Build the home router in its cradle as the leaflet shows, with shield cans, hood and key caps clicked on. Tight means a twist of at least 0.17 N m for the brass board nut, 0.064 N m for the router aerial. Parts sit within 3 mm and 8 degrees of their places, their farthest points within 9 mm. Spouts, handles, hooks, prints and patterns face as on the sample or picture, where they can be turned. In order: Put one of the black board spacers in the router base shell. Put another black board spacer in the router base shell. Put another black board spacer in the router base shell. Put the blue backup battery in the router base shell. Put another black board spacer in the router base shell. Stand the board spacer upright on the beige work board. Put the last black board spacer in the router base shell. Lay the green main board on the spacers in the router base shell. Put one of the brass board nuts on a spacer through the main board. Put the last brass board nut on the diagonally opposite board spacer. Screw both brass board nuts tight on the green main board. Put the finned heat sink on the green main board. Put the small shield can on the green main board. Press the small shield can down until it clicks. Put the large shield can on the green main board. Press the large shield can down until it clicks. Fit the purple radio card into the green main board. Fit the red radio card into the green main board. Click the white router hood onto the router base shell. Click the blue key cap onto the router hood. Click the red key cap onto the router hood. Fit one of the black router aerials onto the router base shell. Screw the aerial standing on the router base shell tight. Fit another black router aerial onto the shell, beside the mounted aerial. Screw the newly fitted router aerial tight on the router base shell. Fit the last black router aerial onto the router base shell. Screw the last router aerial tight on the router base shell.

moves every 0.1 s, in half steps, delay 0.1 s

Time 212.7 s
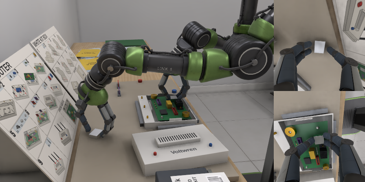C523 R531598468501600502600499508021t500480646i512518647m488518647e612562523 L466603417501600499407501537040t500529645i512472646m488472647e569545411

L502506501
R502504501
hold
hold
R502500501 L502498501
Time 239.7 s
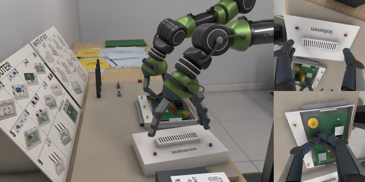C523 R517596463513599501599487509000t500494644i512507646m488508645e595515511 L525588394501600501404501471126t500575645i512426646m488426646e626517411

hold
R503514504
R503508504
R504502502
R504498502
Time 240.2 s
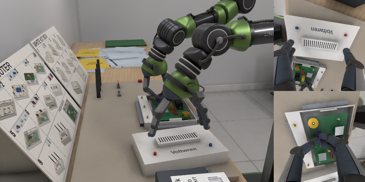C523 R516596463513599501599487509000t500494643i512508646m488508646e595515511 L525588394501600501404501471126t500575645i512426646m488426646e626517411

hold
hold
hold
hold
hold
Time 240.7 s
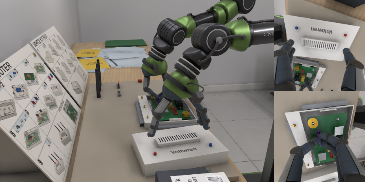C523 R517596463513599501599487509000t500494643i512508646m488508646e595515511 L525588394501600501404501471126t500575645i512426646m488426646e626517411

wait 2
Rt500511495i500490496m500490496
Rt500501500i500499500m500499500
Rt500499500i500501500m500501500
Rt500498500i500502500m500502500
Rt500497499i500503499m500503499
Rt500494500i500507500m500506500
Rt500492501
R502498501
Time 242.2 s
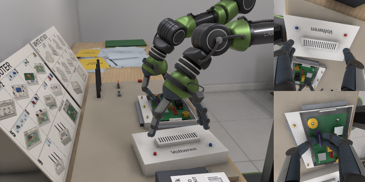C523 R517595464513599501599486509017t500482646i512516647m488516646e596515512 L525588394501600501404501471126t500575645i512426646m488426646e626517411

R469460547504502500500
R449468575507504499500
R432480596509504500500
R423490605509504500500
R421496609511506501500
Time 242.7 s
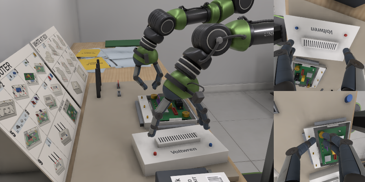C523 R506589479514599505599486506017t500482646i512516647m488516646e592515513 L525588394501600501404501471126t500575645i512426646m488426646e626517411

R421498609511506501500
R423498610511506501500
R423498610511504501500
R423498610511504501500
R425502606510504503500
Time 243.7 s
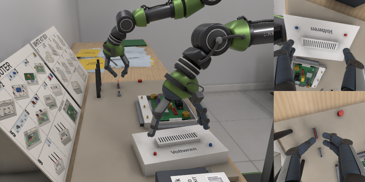C523 R476593519515598516599485498017t500482646i512516647m488516646e566507517 L525588394501600500404501471126t500575645i512426646m488426646e626517411

hold
hold
hold
R503516499502502501500
R501532498
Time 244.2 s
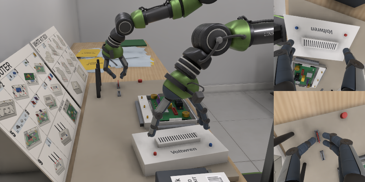C523 R475594520514598517599486498017t500482646i512516647m488516646e565506517 L525588394501600500404501471126t500575645i512426646m488426646e626517411

R502540496
R501532498
R503520499
hold
hold
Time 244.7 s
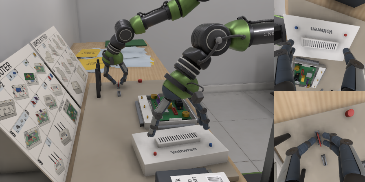C523 R475601520514597517599486497017t500482646i512516647m488516646e561504516 L525588394501600500404501471126t500575645i512426646m488426646e626517411

hold
Rt500504500i500496500m500497500
Rt500505500i500495500m500496500
Rt500505500i500495500m500496500
Rt500505500i500495500m500496500
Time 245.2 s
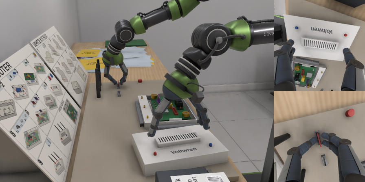C523 R475601520514597517599486497009t500487646i512512647m488513646e561504516 L525588394501600500404501471126t500575645i512426646m488426646e626517411

Rt500505500i500495500m500496500
Rt500505500i500495500m500496500
Rt500505500i500494500m500495500
Rt500501500i500499500m500499500
Rt500509495i500493496m500494497
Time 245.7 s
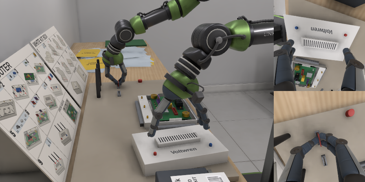C523 R475601520514597517599486497000t500491646i512507648m488509647e561504516 L525588394501600500404501471126t500575645i512426646m488426646e626517411

Rt500517490i500487493m500488494
R503496499t500523486i500483490m500483491
R502488501t500521488i500484492
R503476499i500483492
R505456498
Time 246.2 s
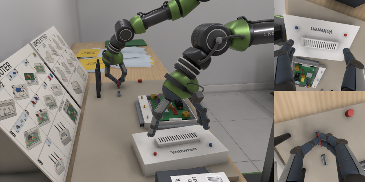C523 R475599520514597517599486497000t500493644i512507646m488508646e562504516 L525588394501600500404501471126t500575645i512426646m488426646e626517411

R509438491
R525432470
R543436443500498500500
R563458415500496500500
R574478396500494500500
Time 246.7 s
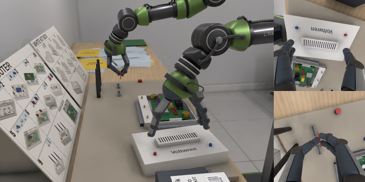C523 R481587512514598517599487498000t500493644i512507646m488508646e574510515 L525588394501600500404501471126t500575645i512426646m488426646e626517411

R580494388500494500500
R581500386500494500500
R583500387498494499500
R583500387498494499500
R583500387498494499500
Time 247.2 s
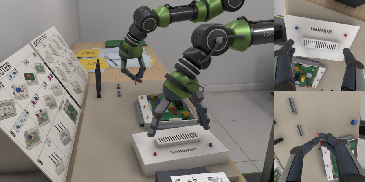C523 R498586487512598518599487503000t500493644i512507646m488508646e587514511 L525588394501600500404501471126t500575645i512426646m488426646e626517411

R583500387
R581498386498494499500
R581500386
R583500387498494499500
R582500389500494500500
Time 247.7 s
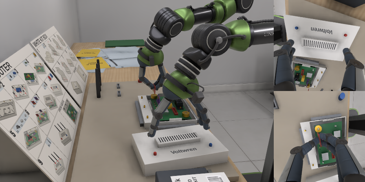C523 R516587463512598518599487507000t500493644i512507646m488508646e593514507 L525588394501600500404501471126t500575645i512426646m488426646e626517411

R577504395500494500500
R567512406
R549528435499498497500
R529536463
R513530486
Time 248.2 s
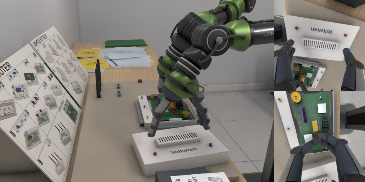C523 R529589445511597519599487510000t500493644i512507646m488508646e593514502 L525588394501600501404501471126t500575645i512426646m488426646e626517411

hold
hold
Rt500519490i500482491m500483492
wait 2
R499502502500498500500
R496506503
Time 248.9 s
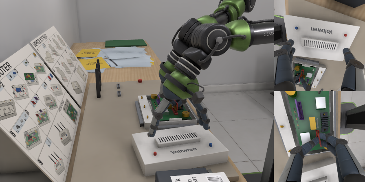C523 R530592444512598519599486510000t500493644i512506646m488508646e593513500 L525588394501600501404501471126t500575645i512426646m488426646e626517411

R498510504
R498510504
R501510503
R501512503
R503516504
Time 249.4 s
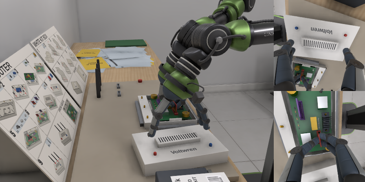C523 R529594444512598519598486511000t500493644i512506646m488508646e592513500 L525588394501600501404501471126t500575645i512426646m488426646e626517411

R503520504
R503524504 L499500502
R504526506500498500500t500520489i500483492m500484493
R501520503
R503520504i500481491
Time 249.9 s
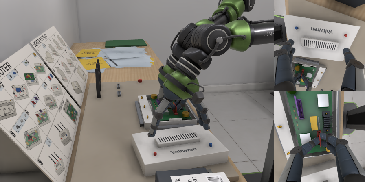C523 R529596444512598519598486511000t500495643i512508647m488508646e592513499 L525588394501600501404501471126t500575645i512426646m488426646e626517411

hold
hold
R504512502
R504506502
R504502502
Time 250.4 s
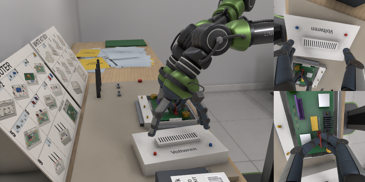C523 R529597444511598519598486511000t500495643i512509647m488509646e591513499 L525588394501600500404501471126t500575645i512426646m488426646e626517411

R504498502
R504498502
R504498502
hold
hold
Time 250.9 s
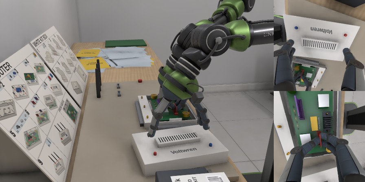C523 R529596444512598519598486511000t500495643i512509647m488509646e592513500 L525588394501600501404501471126t500575645i512426646m488426646e626517411

hold
Rt500515492i500485493m500487494
Rt500506497i500494498m500495498
Rt500499500i500501500m500501500
Rt500498500i500502500m500502500
Rt500497500i500503500m500503500
Rt500497500i500504500m500504500
Rt500494501i500504500
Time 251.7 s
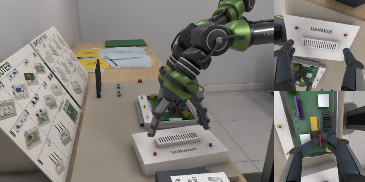C523 R529596444511598519598486511003t500491644i512511647m488511646e592513500 L525588394501600501404501471126t500575645i512426646m488426646e626517411

Rt500494501i500503499
hold
Rt500497501
R501496503 L502500501
R500484509499502502500 L502514501
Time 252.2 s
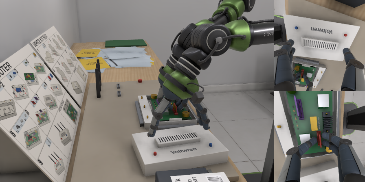C523 R529596444511598519598486511013t500485645i512515646m488514646e592513500 L525588394501600501404501471126t500575645i512426646m488426646e626517411

R499468520499504502500 L502532501500498500500
R497462556498512504500 L502540501
R494464592497520507500 L501536503497498501500
R492476627496526509500 L501522503497500501500
R490482642494528508500
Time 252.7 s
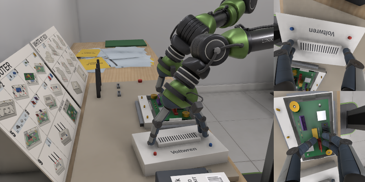C523 R528590457510598516599490502013t500484645i512515646m488514646e599516510 L525595394501600500405501470126t500575645i512426646m488426646e624517411

R491486649494528508500
R490486650496530509500
R489486648496530509500
R489488648496530509500
R489488648496530509500
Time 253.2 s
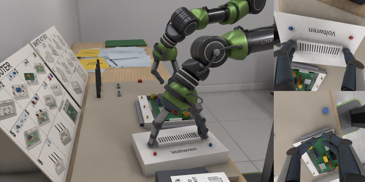C523 R525587489507599509598495480013t500484645i512515646m488514646e612517522 L525595394501600500404500470126t500575645i512426646m488426646e624517411

R491488649496530509500
R489488648494530508500
R489488648494530508500
R489490643494528508500
R490492637495528506500
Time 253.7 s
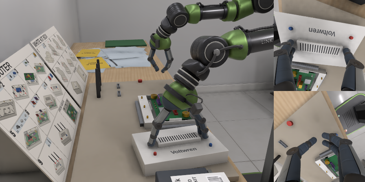C523 R522584521502600502591499459013t500484645i512515646m488514646e622516522 L525595394501600500404500470126t500575645i512426646m488426646e624517411

R492498614496522505500
R493504585498518504500
R496508549499510502500
R498504523
hold
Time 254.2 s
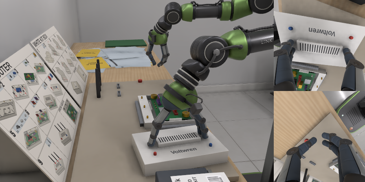C523 R520585538500600499586499448013t500484645i512515646m488514646e620516519 L525595394501600500404500470126t500575645i512426646m488426646e624517411

L503498499
hold
Lt500496500i500504500m500504500
Lt500494500i500505500m500506500
Lt500494500i500505500m500505500
Lt500494500i500505500m500505500
Lt500499500i500505500m500505500
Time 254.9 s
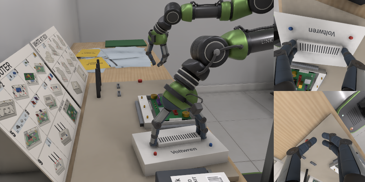C523 R520585538500600500586500448013t500484645i512515646m488514646e620516519 L525595394501600500404500470119t500568645i512432647m488432646e624517411

Li500504500m500501500
Lt500494502i500502501m500503501
Lt500483503i500507502m500509502
Lt500474503i500515503m500517503
Lt500473503i500519503m500521504
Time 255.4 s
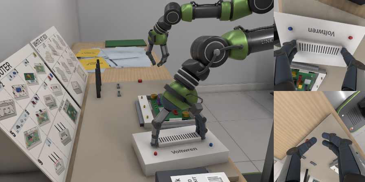C523 R520585538500600500586500448013t500484645i512515646m488514646e620516519 L525595394501600500404500470114t500565646i512434647m488433646e624517411

L502496501i500521503m500522503
L501480503500498500500t500475502m500523503
L501458507500496500500
L500434527500482500500
L503422550500468500500
L504432575500452500500
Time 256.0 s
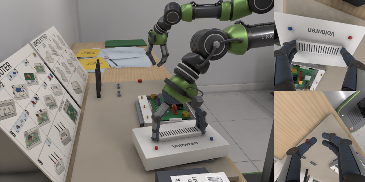C523 R520585538500600500586500448013t500484645i512515646m488514646e620516519 L525588397501600500406501465114t500565645i512434647m488433646e626517411

L503454590500442500500
L503476601500436500500
L500488602502432501500
L502494603501432503500
L502496603501432503500
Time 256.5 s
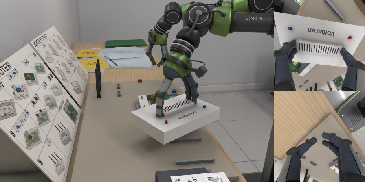C523 R520585538500600500586500448013t500484645i512515646m488514646e620516519 L525580417500600500430500428114t500565645i512434647m488433646e620517411

L504498604500432500500
L504498604501432498500
L504500604501432498500
L503502601503434499500
L503508595503438499500
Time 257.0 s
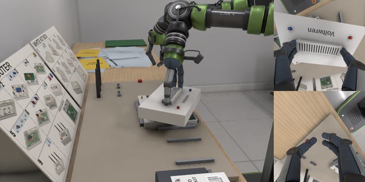C523 R520585538500600500586500448013t500484645i512515646m488514646e620516519 L525580439500600500474500403114t500565645i512434647m488433646e606515419

L503512586503444499500
L504520566501456498500
L502526543500470500500
L503522521
L503510508502494501500
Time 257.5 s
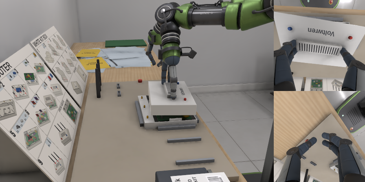C523 R520585538500600500586500448013t500484645i512515646m488514646e620516519 L525584455500600500509500400114t500565645i512434647m488433646e596511427

L502500501
hold
hold
hold
hold
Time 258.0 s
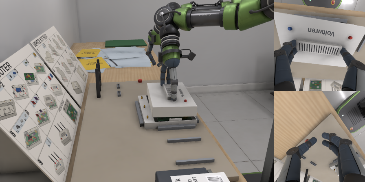C523 R520585538500600500586500448013t500484645i512515646m488514646e620516519 L525585455500600501511501401114t500565645i512434647m488433646e596511427

L501500498500498500500
L501504498501494498500
L499508497500490496500
L499510497
L499512497
L501512498
